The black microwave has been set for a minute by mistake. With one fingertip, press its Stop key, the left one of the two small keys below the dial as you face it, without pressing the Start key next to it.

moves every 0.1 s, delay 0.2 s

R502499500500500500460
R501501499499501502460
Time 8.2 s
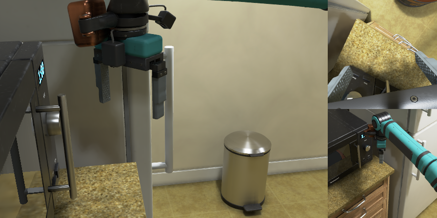C524 R486563405500600500581500441108

R500504498497503505460
R498512496495505510460
R496520493493507515460
R494526491491509518460
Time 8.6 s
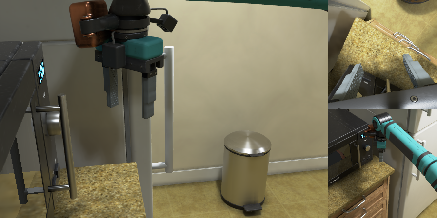C524 R485565404495600497579502439070

R492528490490509519460
R490528491490510519460
R488528491490510520460
R486527491490510520471
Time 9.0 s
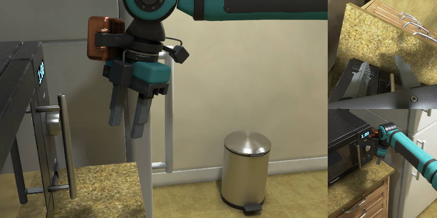C524 R482575401473596488571511430029

R484525490490509520500
R481524491490509520500
R478522491490510520500
R476519492490510520500
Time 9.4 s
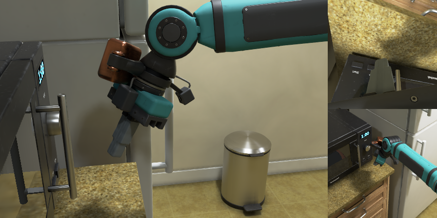C524 R475585397447583481557518420000

R473517492490510519500
R473513494490509519500
R475508495490509519500
R481504497491508517500
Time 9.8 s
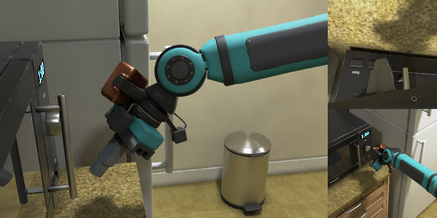C524 R467591394430569479544519412000

R488501499493507513500
R494500500496504508500
hold
hold
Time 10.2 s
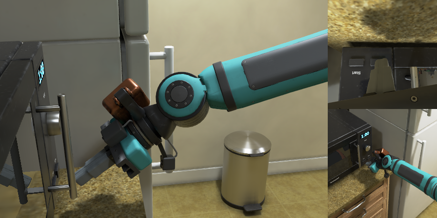C524 R461592394418553480533517407000

hold
hold
hold
R501498501
R502497501
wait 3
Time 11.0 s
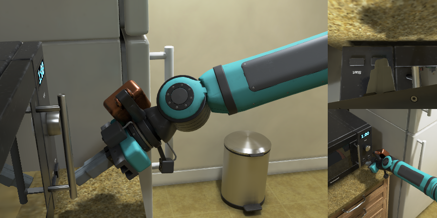C524 R461592394418553480533517407000

hold
R501500500
R499501500
R498503499
R497503499
R498503499
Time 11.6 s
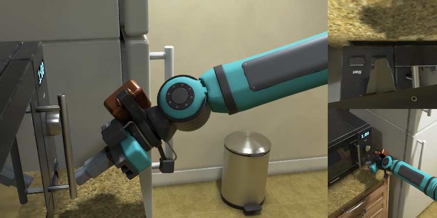C524 R460593394418553480533517407000

R497503500
R497503500
R497503500
R497503500
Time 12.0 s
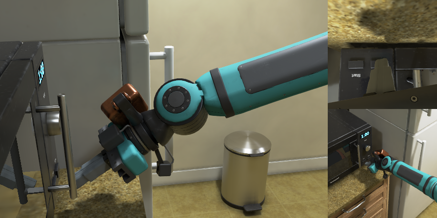C524 R459594393418553480533517407000

R496503499
R496502499
R496501499
R496500499
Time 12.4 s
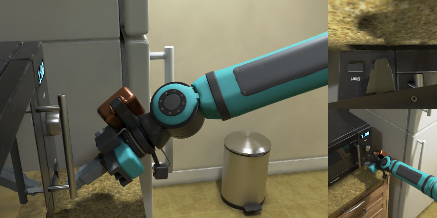C524 R457596393418553480533517407000

R496500499
R496499499
R497498500
R497498500
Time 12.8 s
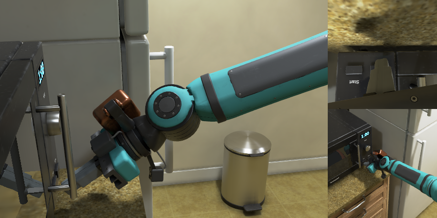C524 R455596393418553480533517407000

R497498500
R497499499
R497499499
R497499499
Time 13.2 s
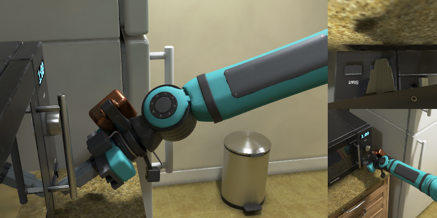C524 R454596393418553480533517407000

R496499499
R501499500
hold
hold
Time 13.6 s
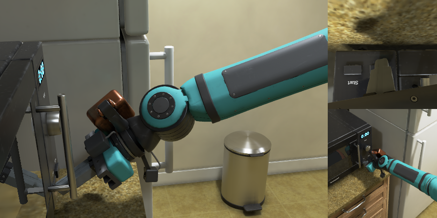C524 R453596392418553480533517407000

R501499500
hold
hold
R511497501
R522495503500500500540
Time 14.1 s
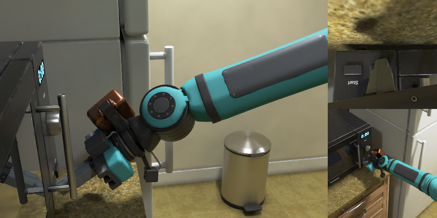C524 R454596392418553480533517407000

R539488506500500500540
R550480508500500500540
R558473510500500500540
R558471510500500500540
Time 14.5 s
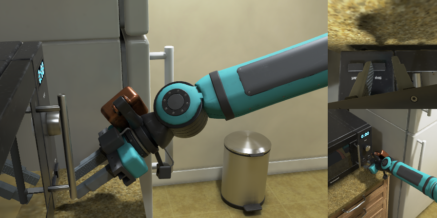C524 R464593394418553480533517407052

R549474509500500500538
R537480506
R521488504
R510495502
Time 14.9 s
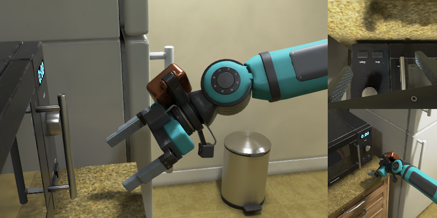C524 R482584397417553480533518407110

hold
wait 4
R500498501
hold
hold
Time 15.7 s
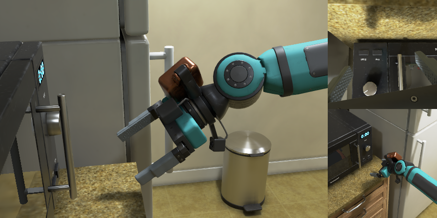C524 R484583397418553480533518407110

R501499501
hold
hold
hold
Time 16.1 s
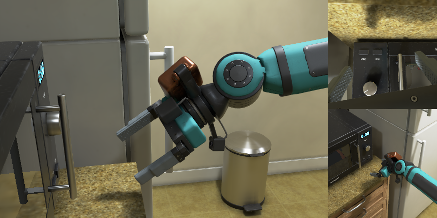C524 R484583397418553480533518407110

hold
hold
hold
hold
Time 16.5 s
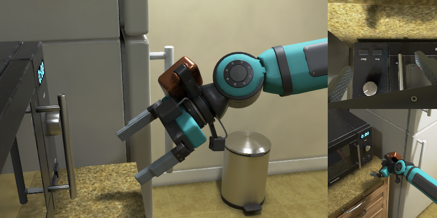C524 R484583397418553480533518407110

hold
hold
hold
hold
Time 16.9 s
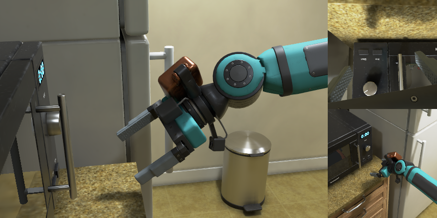C524 R484583397418553480533518407110

hold
hold
hold
hold
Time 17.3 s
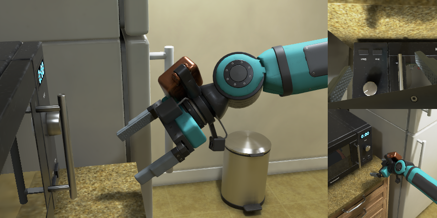C524 R484583397418553480533518407110

done
